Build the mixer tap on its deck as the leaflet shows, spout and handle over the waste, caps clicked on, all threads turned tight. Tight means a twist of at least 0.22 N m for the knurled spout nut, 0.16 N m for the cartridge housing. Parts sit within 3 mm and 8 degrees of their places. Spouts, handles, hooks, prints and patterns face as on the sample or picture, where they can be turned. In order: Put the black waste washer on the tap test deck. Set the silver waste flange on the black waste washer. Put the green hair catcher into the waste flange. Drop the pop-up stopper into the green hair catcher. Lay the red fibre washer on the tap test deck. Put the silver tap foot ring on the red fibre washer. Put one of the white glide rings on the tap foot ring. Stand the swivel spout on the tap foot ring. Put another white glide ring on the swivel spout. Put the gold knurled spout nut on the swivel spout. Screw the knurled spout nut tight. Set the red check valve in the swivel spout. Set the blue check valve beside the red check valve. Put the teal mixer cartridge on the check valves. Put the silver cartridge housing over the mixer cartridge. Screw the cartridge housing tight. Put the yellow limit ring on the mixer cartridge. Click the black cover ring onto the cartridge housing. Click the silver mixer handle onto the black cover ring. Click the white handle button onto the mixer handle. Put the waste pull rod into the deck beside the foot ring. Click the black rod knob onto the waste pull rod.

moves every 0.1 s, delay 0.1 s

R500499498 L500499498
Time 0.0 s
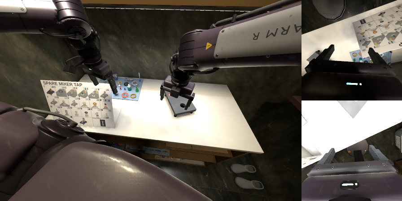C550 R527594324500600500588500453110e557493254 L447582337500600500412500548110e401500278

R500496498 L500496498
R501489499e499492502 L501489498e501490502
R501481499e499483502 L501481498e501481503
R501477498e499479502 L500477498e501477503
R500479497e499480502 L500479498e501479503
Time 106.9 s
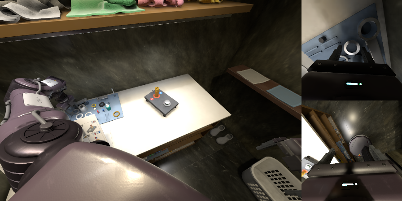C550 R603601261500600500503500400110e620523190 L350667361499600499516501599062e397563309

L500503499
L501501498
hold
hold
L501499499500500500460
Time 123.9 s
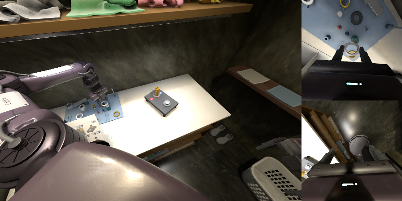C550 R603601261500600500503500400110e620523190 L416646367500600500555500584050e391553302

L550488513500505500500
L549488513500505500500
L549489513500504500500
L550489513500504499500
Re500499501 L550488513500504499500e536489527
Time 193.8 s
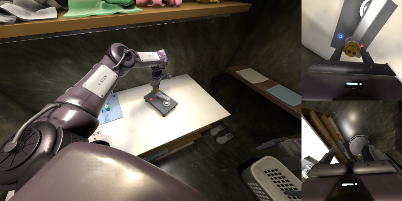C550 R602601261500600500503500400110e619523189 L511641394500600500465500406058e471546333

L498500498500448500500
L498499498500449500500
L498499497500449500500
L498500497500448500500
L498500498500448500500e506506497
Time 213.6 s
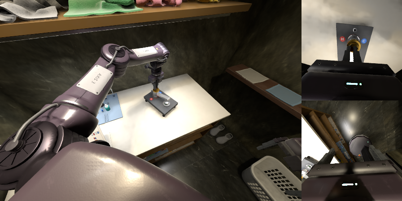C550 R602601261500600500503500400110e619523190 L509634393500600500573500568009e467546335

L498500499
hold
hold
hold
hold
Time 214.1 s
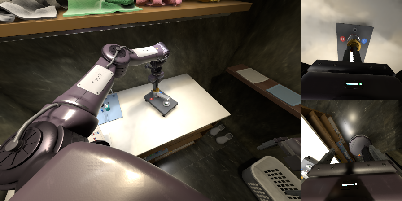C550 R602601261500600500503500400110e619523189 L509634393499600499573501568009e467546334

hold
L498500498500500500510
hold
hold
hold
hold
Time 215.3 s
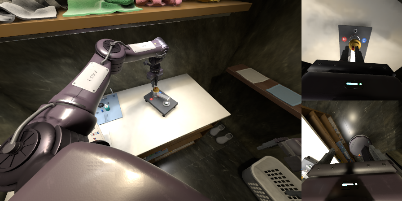C550 R602601261500600500503500400110e618523189 L503627394500600500577500563019e458541335

L448499506500517500500
L446504503500518500500
L447507500500518500500
L448510498500518500500
L449512496500517500500
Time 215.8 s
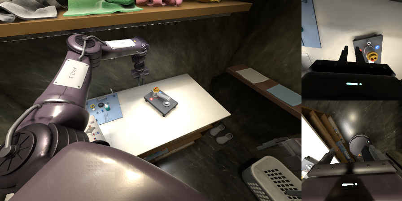C550 R602601261500600500503500400110e619523189 L479628396500600500592500539023e442539334

L449513496500517500500e472500493
L449514495500518500500e473502492
L449513495500518500500e474508492
L449513496500518500500e476513492
L449513496500518500500e479512492
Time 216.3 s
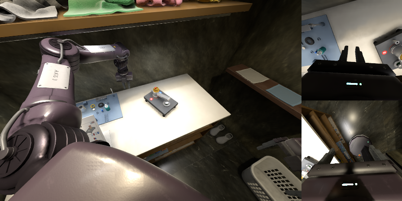C550 R602601261500600500503500400110e619523189 L448636395500600500600500503023e421542328

L449513495500518500500e479511491
L450513492500518500500e479510490
L452513488500517500500e477510488
L455512478500516500500e471510482
L460510468500514500500
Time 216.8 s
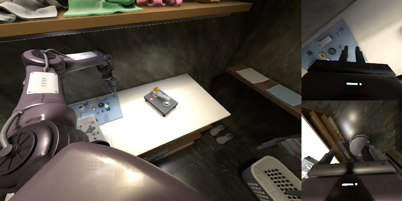C550 R602601261500600500503500400110e619523189 L424643391500600500596500473023e411547323

L467508460501510500500
L475507454501508500500
L481507454500506500500
L485508461500505500500
L490512474
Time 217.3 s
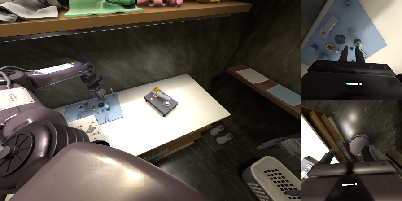C550 R603601261500600500503500400110e620523190 L406649369500600500589500454023e389553300

L495515486499501501500
L498512495
L500507498500501500500
L500503498
L500500498
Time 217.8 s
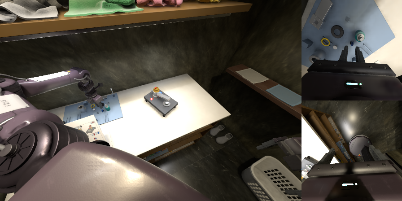C550 R603601261500600500503500400110e619523190 L404655363500600500588500452023e388554298

hold
hold
hold
hold
L501499499
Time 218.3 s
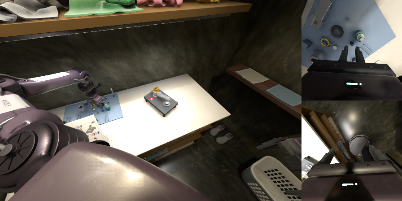C550 R603601261500600500503500400110e620523190 L404656364500600500587500451023e388554299

L503499499
hold
hold
L500500499
L500507499
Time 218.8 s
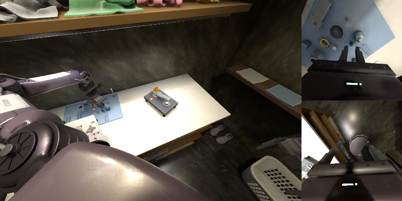C550 R603601261500600500503500400110e619523190 L404656364500600500587500452023e389554299

L499514499
L499517498
L501515499
L500512498
L501508498
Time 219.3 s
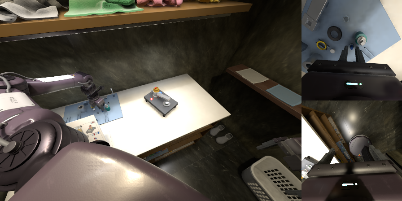C550 R603601261500600500503500400110e620523190 L404664364500600500587500452023e391554303

L500504499
L500502499
hold
hold
L500499499500500500477
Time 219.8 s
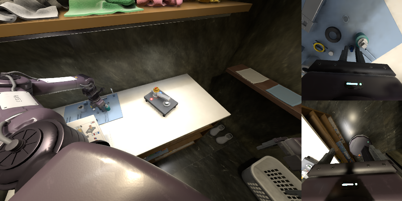C550 R603601261500600500503500400110e619523190 L404666364500600500587500452023e392554304

hold
hold
hold
hold
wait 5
L501486498
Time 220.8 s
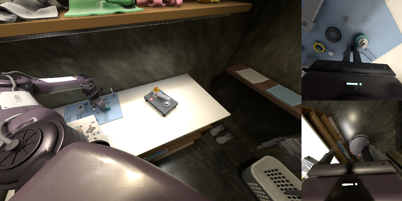C550 R603601261500600500503500400110e620523190 L404666364500600500587500452008e392554304

L501472499
L501462499
L503459500
L510460504
L519466510500502500500
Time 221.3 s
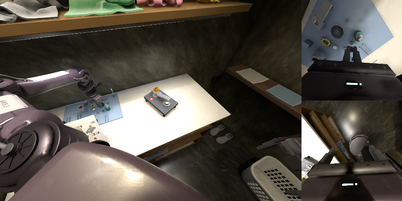C550 R603601261500600500503500400110e620523190 L405651364500600500587500452008e388554298

L531476518500503500500
L540486524500504500500
L544492526500504500500
L545495526500504500500
L545495524500505500500
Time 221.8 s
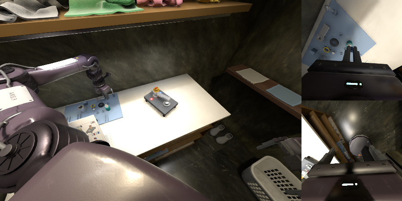C550 R603601261500600500503500400110e619523190 L422640375500600500585500447008e395550309

L546493523500505500500
L547491520501505500500
L548490517501504500500
L548488514500504500500e538491522
L549486512500505500500e540490520
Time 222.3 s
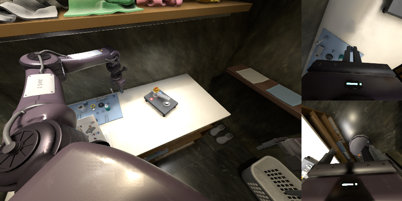C550 R602601261500600500503500400110e619523189 L447637387500600500580500440008e413547324

L549484509501505500500e539487516
L548483506501504500500e540489514
L548482505500504500500e543490512
L549483504500504500500e548488510
L549485505500504500500e550491507
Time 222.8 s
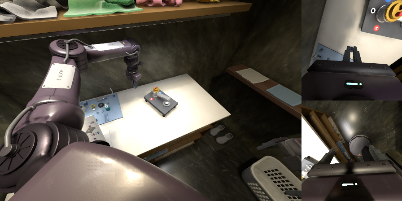C550 R602601261500600500503500400110e619523189 L476628393500600500574500432008e439540333

L549486505500504500500e551497504
L550491503500504499500e554503502
L550496502501503499500
L545502501501502500500
L537506500
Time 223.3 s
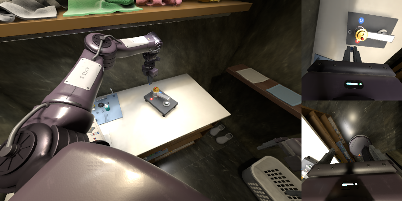C550 R602601261500600500503500400110e619523189 L501623396500600500569500428008e460539334

L524510500500501500500e541514492
L511513499
L501512498
L497509498
hold
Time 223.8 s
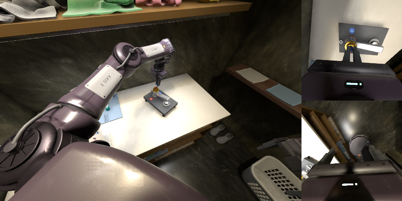C550 R602601261500600500503500400110e618523189 L513629396500600500568500427008e476545331

hold
hold
hold
hold
L497500497
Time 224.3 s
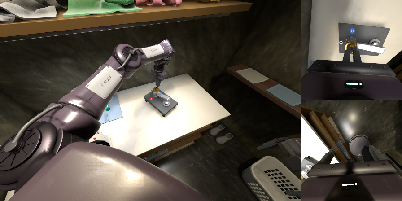C550 R602601261500600500503500400110e619523189 L513629396500600500568500427008e476545331

L495500496
hold
hold
hold
L498500497
L497501497
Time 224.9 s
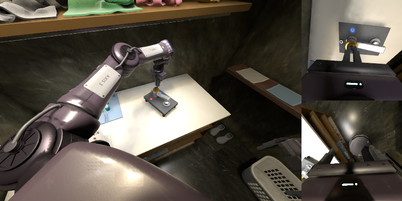C550 R602601261500600500503500400110e619523189 L513630396500600500568500427008e475545332

L497503497
L497505497
L498505497
L498505497
L498505497
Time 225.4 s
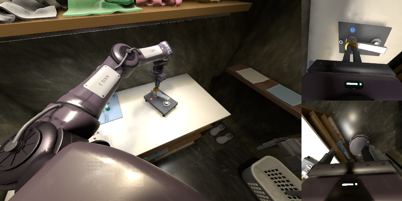C550 R602601261500600500503500400110e619523189 L512632396500600500568500427008e474546332

L498506497
L498507498
L498508497
L498509497
L498509497
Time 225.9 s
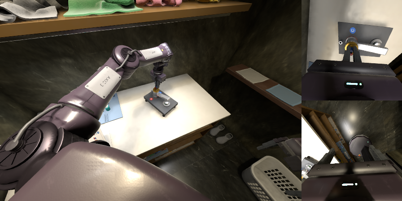C550 R602601261500600500503500400110e619523190 L512634396500600500568501427008e475547332

L498510497
L498511497
L498500499500500500500
hold
L498500498
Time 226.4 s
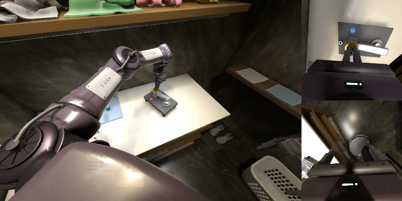C550 R602601261500600500503500400110e619523190 L512634397499600501568501427009e475547333

hold
hold
hold
L498500498500501500510
L498500497
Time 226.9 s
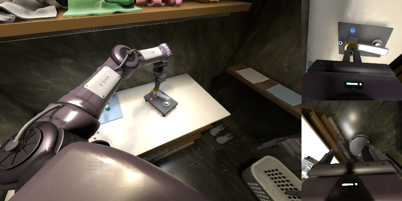C550 R602601261500600500503500400110e619523189 L512634396500600501568501427009e474547332

hold
hold
hold
hold
L496488497500499499500
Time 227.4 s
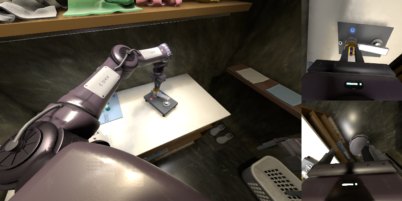C550 R602601261500600500503500400110e619523189 L512634396500600501568501426019e474547332

L491478496499497499527
L479479494499493500500
L467488489500489500500
L456495486500485500500
L450500486500483500500
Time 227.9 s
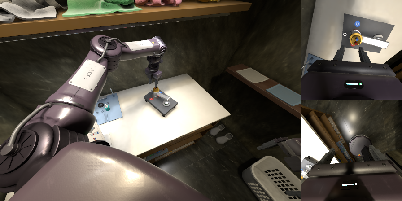C550 R602601261500600500503500400110e618523189 L499626392500600500579500439046e454539335

L448505485500482500500
L448509485500482500500
L449511485499483500500
L450512485499483500500
L449514484500483500500
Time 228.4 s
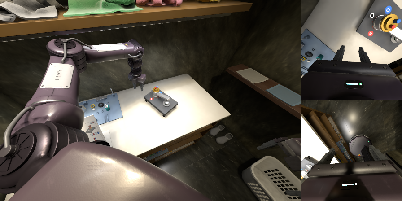C550 R602601261500600500503500400110e619523189 L472631385500600500595500468046e426542330

L449514484500484500500
L449513485500484500500
L449513485500483500500
L449514485500483500500
L450514485500483500500
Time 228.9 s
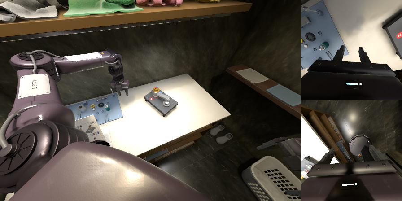C550 R602601261500600500503500400110e619523189 L444639377501600500600499499046e405548318

L450513485500483500500
L450513485500484501500
L453512486500485501500
L458511487500486500500
L469510490500489500500
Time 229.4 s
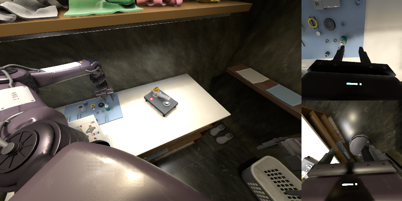C550 R603601261500600500503500400110e619523190 L420646370500600500596500527046e394551307

L481510493500493500500
L491508497
L497506498
L501503499
hold
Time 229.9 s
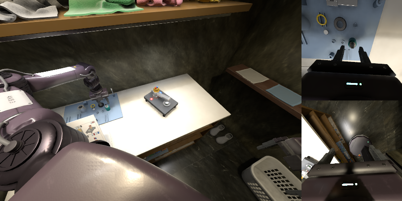C550 R603601261500600500503500400110e619523190 L413651368500600500594500535046e391553303

hold
hold
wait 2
L502499500
L503498500
hold
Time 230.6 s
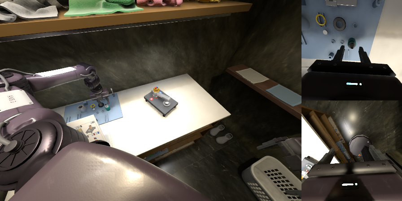C550 R603601261500600500503500400110e619523190 L413651369500600500594500535046e392553304

hold
hold
L500510498
L500520498
L500524499
L500523499
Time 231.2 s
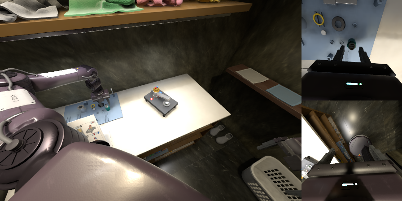C550 R603601261500600500503500400110e619523190 L413657369500600500594500535046e393553306

L500519498
L500513498
L500508498
L500504499
L500501499
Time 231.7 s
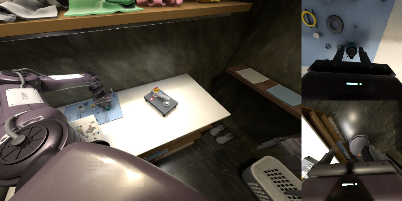C550 R603601261500600500503500400110e619523190 L413665368500600500594500535046e395554309

hold
L500499499500500501460
L500499499500500501460
L501499499500500500460
hold
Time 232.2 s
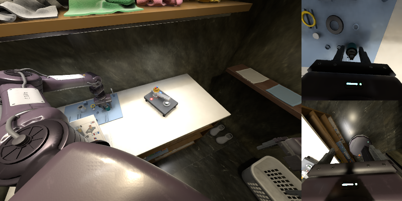C550 R603601261500600500503500400110e619523190 L413666368500600500594500535045e396554309

L500498499500500500461
hold
hold
hold
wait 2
L501486498
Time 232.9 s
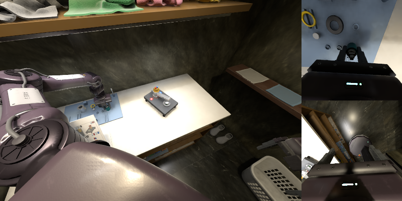C550 R603601261500600500503500400110e619523190 L413666368500600500594500535032e396554309

L502473499
L507470500500499500500
L516475502500497500500
L531484507500496500500
L543492511500495500500
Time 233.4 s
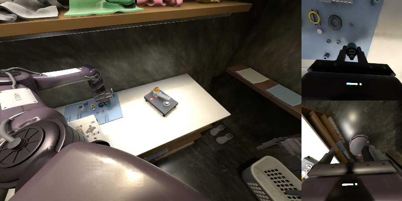C550 R603601261500600500503500400110e620523190 L418654370500600500593500538032e394553307

L549495512500494500500e524494526
L551494512500494500500
L551490512500494500500
L549488511500494500500
L548483511501494500500
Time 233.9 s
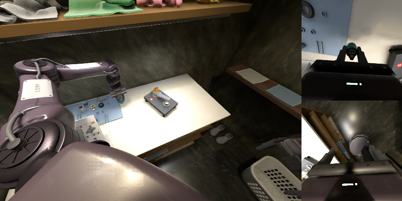C550 R602601261500600500503500400110e619523189 L445651377500600500588500548032e406552319

L546479511500494500500
L545475511500495500500
L544472510500495500500e533487516
L543470510500495500500e535482514
L541468510500495500500e538480512
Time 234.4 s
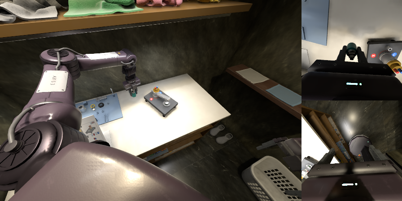C550 R602601261500600500503500400110e619523189 L472636384500600500582500558032e426545330

L541469510500495500500e542479510
L542471510500495500500e546481508
L545477510500495500500e551486506
L546484511501496500500e556496505
L545493511501497500500e556503501
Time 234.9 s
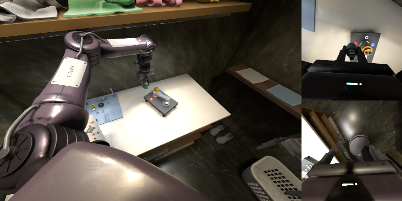C550 R602601261500600500503500400110e619523189 L496623391500600500576500565032e450537334

L540500509500497500500
L529503507
L518505504501499499500
L507507501501499499500
L499507499
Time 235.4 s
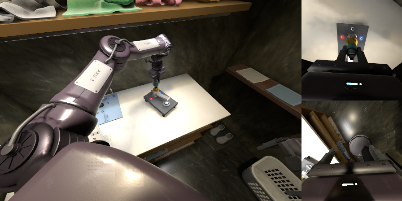C550 R602601261500600500503500400110e618523189 L510625394500600500574500567032e468541333

hold
hold
L499500498
hold
hold
